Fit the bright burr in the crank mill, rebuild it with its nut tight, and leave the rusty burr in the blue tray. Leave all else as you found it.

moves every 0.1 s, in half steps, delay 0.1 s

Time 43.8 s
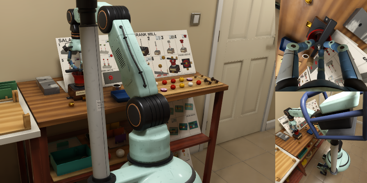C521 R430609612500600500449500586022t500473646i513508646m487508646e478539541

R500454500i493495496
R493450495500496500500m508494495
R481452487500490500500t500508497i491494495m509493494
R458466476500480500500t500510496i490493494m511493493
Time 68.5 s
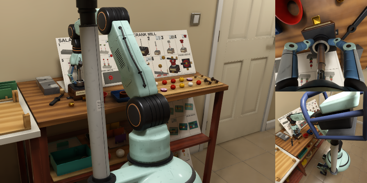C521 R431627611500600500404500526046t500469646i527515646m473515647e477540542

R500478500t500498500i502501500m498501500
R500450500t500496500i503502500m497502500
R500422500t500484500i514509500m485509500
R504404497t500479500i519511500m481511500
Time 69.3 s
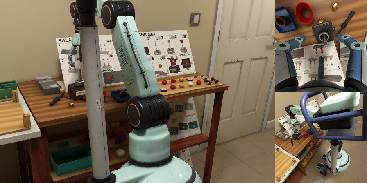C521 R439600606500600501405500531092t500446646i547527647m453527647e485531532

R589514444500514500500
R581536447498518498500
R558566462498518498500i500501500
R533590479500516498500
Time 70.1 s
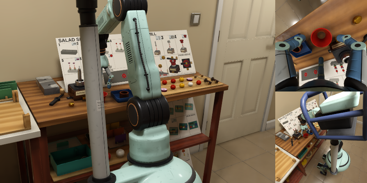C521 R458627595500600500414500550093t500446646i547528647m452527647e493525525

R500522500
hold
hold
hold
hold
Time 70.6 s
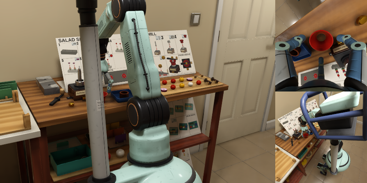C521 R458630594500600500414500550093t500446646i547528647m452527647e492526526

R500522500
R500544498
R500550498
R500550498t500505501i496497500m504498500
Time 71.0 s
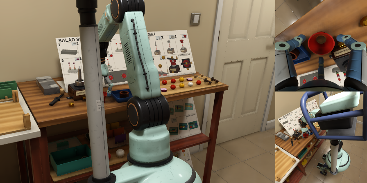C521 R458637594500600500414500550093t500446646i547528647m452527647e490527529

R500540500
R500528500t500505500i496497500m504498500
R500514500t500504500i496498500m504498500
Rt500504500i496498500m504498500
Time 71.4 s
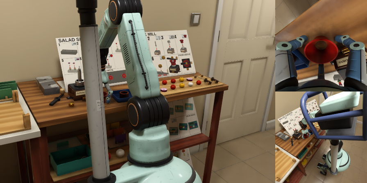C521 R458643594500600500414500550083t500451647i543525647m456525647e489529532

Rt500505500i496498500m504498500
Rt500505500i496497500m504497500
Rt500505500i496497500m504497500
Rt500505500i496497500m504497500
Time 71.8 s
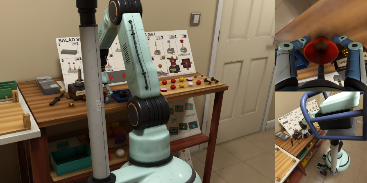C521 R458644594500600500414500550071t500458647i538522647m461522647e489529532

Rt500505500i495498500m505498500
Rt500505500i495498500m505498500
Rt500506500i495498500m505497500
Rt500506500i495497500m505497500
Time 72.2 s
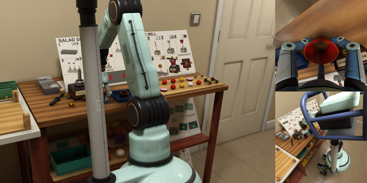C521 R458644594500600500414500550059t500464647i533519647m467519647e489529532

Rt500506500i495497500m505497500
Rt500500499i495497500m505497500
Rt500503499i497498499m503498499
Rt500508498i492495497m508495497
Rt500512497i487493495m513493495
Rt500512496i485492494m515492494
R500496500
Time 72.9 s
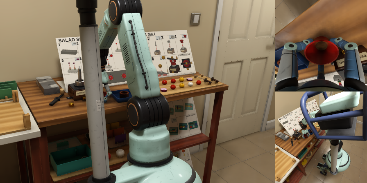C521 R458644594500600500414500550051t500468647i529517647m470517647e489529532

R500482500m514492495
R500462500i486491495
R500436500
R502416500
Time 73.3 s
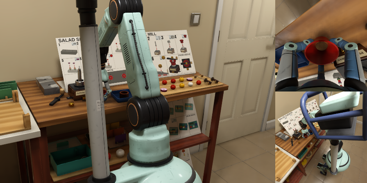C521 R458638594500600500414500550050t500469646i529517646m470517646e491527528

R500402500500498500500
R500396500498496498500
R496392503498496498500
R489394508500496500500
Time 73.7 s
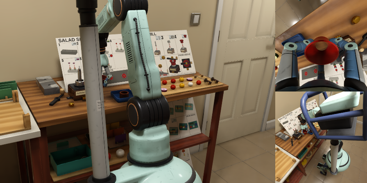C521 R458616594500600500413500549050t500468646i529517646m470517646e495523521

R469404520500496500500
R449420532500496500500
R428450547500494500500
R415480556
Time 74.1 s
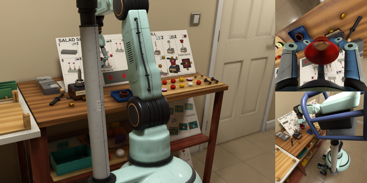C521 R450596599500600501411499546050t500468646i529517646m470517646e491526526

R413502556500496500500
R426516547500496500500
R455526529
R482530512
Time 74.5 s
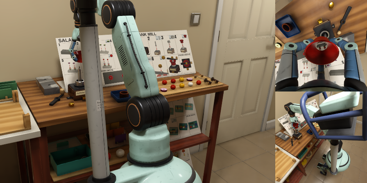C521 R433597610501600500410501543050t500468646i529517646m470517646e480536538

R496520503
hold
hold
hold
